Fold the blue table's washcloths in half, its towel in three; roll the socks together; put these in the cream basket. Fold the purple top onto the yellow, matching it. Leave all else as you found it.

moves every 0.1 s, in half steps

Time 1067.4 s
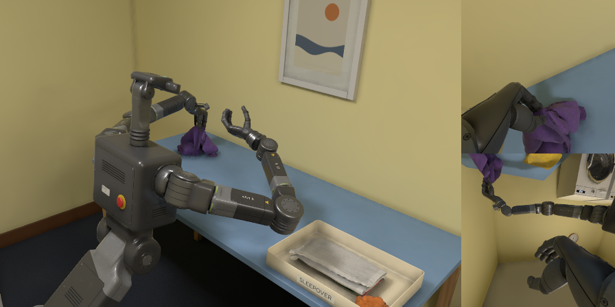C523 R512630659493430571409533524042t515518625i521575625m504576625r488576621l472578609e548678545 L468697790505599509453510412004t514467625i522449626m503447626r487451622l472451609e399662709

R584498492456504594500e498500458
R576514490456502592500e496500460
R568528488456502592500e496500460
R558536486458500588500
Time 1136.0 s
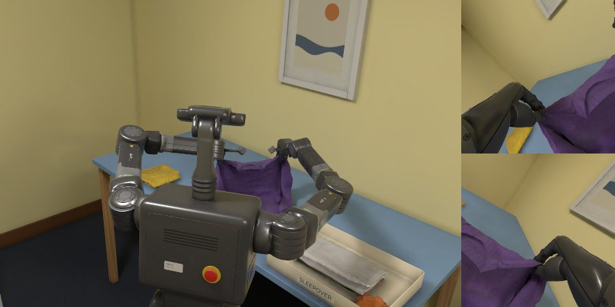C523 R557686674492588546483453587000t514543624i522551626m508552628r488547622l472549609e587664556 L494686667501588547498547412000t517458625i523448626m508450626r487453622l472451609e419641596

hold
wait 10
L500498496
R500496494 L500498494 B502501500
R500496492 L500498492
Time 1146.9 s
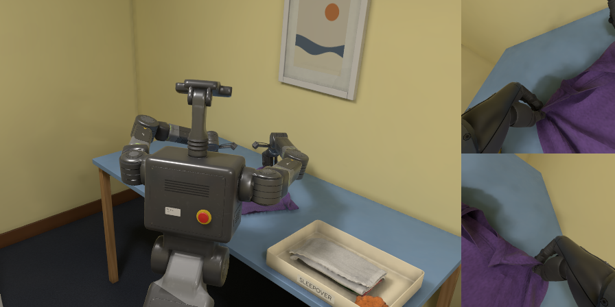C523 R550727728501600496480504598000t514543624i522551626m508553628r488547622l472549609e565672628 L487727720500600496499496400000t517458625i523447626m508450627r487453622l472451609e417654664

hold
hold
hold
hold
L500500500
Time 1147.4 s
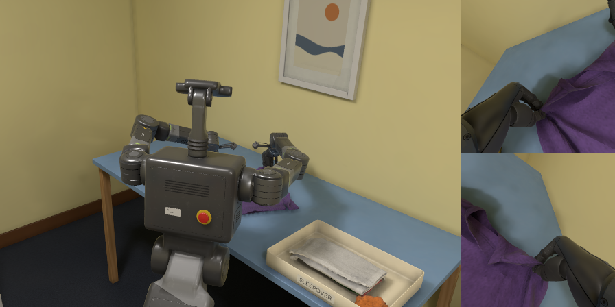C523 R550727728501600497480503598000t514543624i522551626m508553628r488547622l472549609e565672628 L487727719500600497499497400000t517458625i523447626m508450627r487453622l472451609e417654664

hold
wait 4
Rt504529486i497482492m497487493r500501500l500501500 Lt502469485i496517492m497511494r500499500l500499500
Rt503514494i498494497m496496496r499508500l499508501 Lt500485493i497507496m496502497r500492500l498492501
Rt501492499i499510500m496510498r500515501l498520501 Lt498507499i498491500m495488499r500485501l498485501
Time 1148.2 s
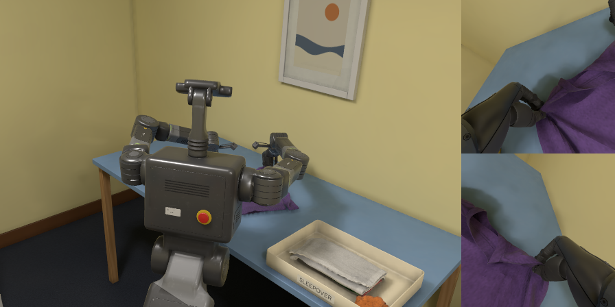C523 R550727728501600497480503598000t513544624i522552626m506553628r487549622l472551610e565672628 L488727719500600497499497400000t518457625i526448626m508449627r487451622l472449609e417654664

Rt501480501i499517500m498514499r499524502l500520500 Lt497518499i495483500m497484499r499480500l500480500
Rt502478501i499517500m500512499r501516500l501512499 Lt498521500i498484499m498486499r500484500
Ri500512499m500510499r501507499l501506499 Lm499489499r501492499
Rt500495499i500504499m500505499r501502498l501504499 Lt500506500i499496500m499495500r501496500l501496499
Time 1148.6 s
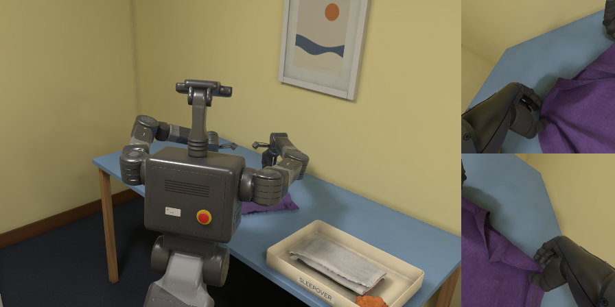C523 R550727728501600497480503598030t515524625i521570626m504567626r488570622l472570609e565672628 L488727720500600497499497400030t515476624i521430625m504432625r487431622l472430610e417654664

Rr500501499
Rt500501500 Lt500499500i500501500r500499500
hold
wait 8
L500496496
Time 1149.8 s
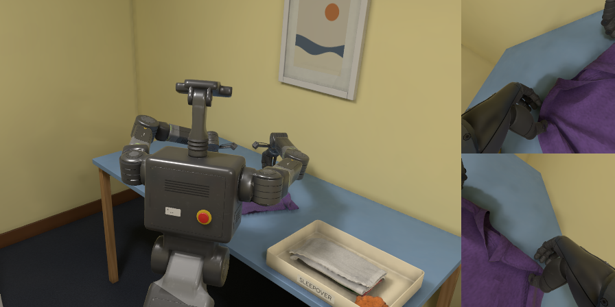C523 R550727728501600497480503598032t515524624i521570625m504570625r488571621l473573609e565672628 L488727720500600497499497400031t515476624i521430625m504430625r488430622l473428609e417654664

R500496496
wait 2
R500498496
hold
R500498504504500500500 L498498506504500500500
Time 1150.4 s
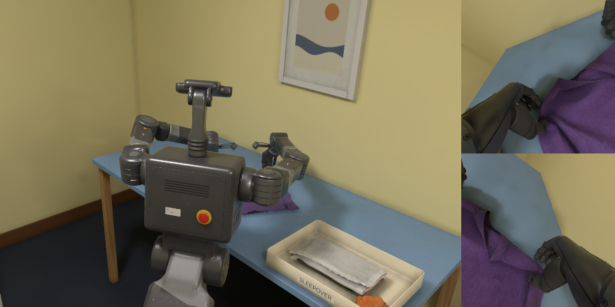C523 R550727727501600497480503598032t515524624i521570625m504570625r488571621l473573609e566672628 L488727719500600497499497400031t515476624i521430625m504430625r488430622l473428609e417654664

R498496520512500502500 L496496522512500500500
R496496534522500504500 L494496536522500500500
R494498538526500506500 L494496538526500500500
R496498534526500506500 L494496534528500500500
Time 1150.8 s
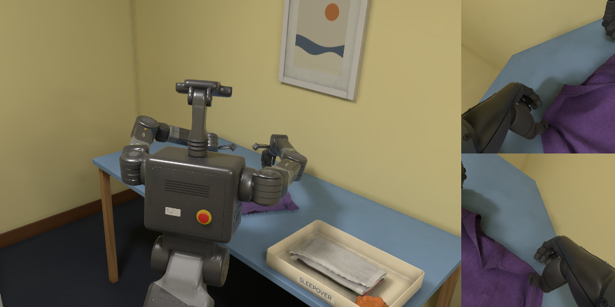C523 R550727734499600509480491598032t515523624i521570625m504570625r488571621l473573609e563674629 L487726726500600509499509400031t515476624i521430625m504430625r488430622l473428609e417655664

R496492528526500506500 L496492530526500500500
R496484522524500504500 L496484524522500500500
R496470518520500504500 L496470520520500500500e500490500
R496460514516500502500 L496460516516500500500e496482498
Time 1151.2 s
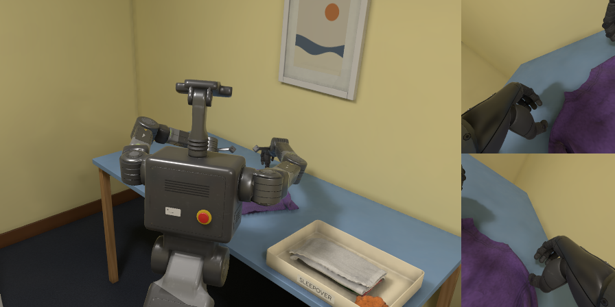C523 R549724740495597524481475595032t515524624i521570625m504570625r488571621l473573609e563676628 L486724732500597524499524403031t515476624i521430625m504430625r488430622l473428609e417656664

R498454508512500502500 L498456510512500500500e496480498
R500454502 L500456502508500500500e496482498
R500456496 L500458498e496480498
R498458492 L500458494500500500500
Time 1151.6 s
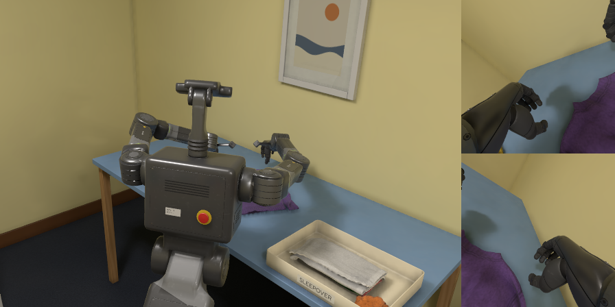C523 R548716742494595529481470594032t515524624i521570625m504570625r488571621l473573609e566674628 L486716734500595530499530405031t515476624i521430625m504430625r488430622l473428609e416651664

R500458490498502500500 L500458492498500500500
R500458488 L502458490496500500500
R500458486498500500500e512474496 L502458488
R502458482 L502460484
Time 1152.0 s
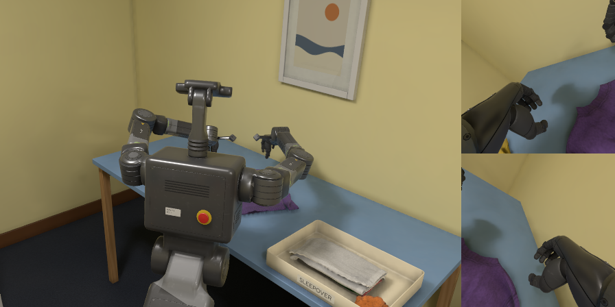C523 R548708740495596528481471594032t515524624i521570625m504570625r488571621l473573609e569669627 L486708732500596528499528404031t515476624i521430625m504430625r488430622l473428609e415647663

R502458478498500500500 L500458480498500500500
R500460474 L502460474
R502460470496500500500 L502460470498500500500
R504460466 L504458466498500500500
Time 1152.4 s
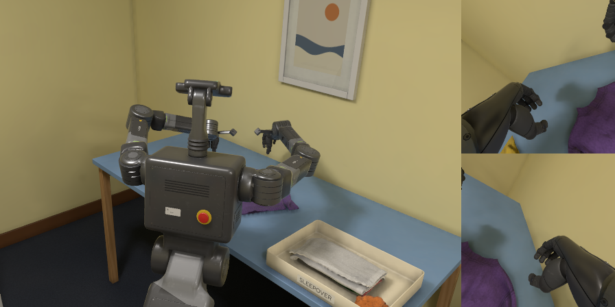C523 R549700736495596527481473594032t515524624i521570625m504570625r488571621l473573609e575665624 L486700728500596527499527404031t515476624i521430625m504430625r488430622l473428609e413643662

R504458460 L504460462496500500500e496474494
R504464462498500498500 L504464464e496476494
R502478476 L502480478e500484496
R500490492 L500492492
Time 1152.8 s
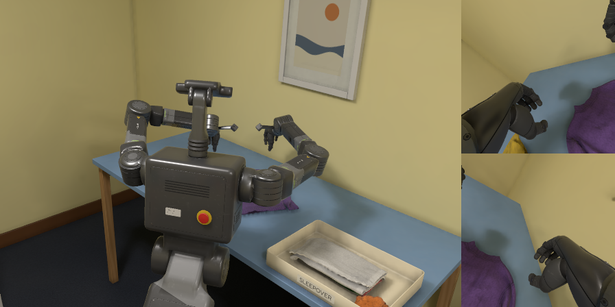C523 R550694729496597526481474595032t515524624i521570625m504570625r488571621l473573609e581663620 L487694721500597526499526403031t515476624i521430625m504430625r488430622l473428609e412638661

hold
hold
hold
hold
hold
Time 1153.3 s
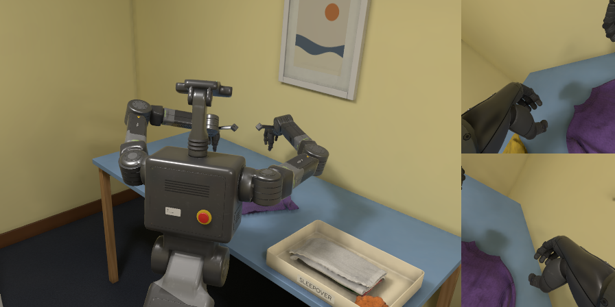C523 R550694729496597525481475595032t515524624i521570625m504570625r488571621l473573609e581662620 L487694721500597526499526403031t515476624i521430625m504430625r488430622l473428609e412638661

R498496498
hold
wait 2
R494500464498506500500t500498500i500502500m500502500r500502500l500502500 L490498478498504500500t500502500i500497500m500498500r500497500l500497500
R490502432496512502500 L482502458496506500500
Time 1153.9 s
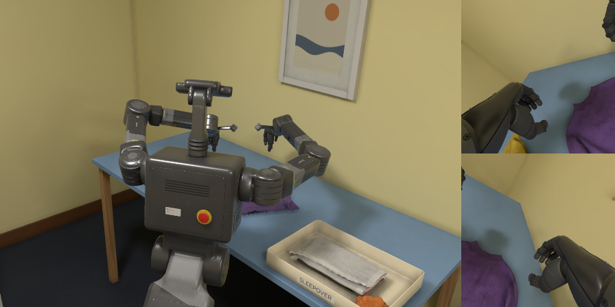C523 R549694726496597524484475596033t515523624i521571625m504571625r488572621l473574609e582662619 L486694719500597525497525403033t515477624i521429625m503429626r488428622l473426609e411638661

R490502412494516502500t500498500m500502500r500502500e554494454 L476502446494508500500t500502500
R488502412494516500500e546492456 L476502446494510500500
R488504414492516500500e538494462 L476502450494510502500
R488506416492516500500e532498464 L476506450492508502500
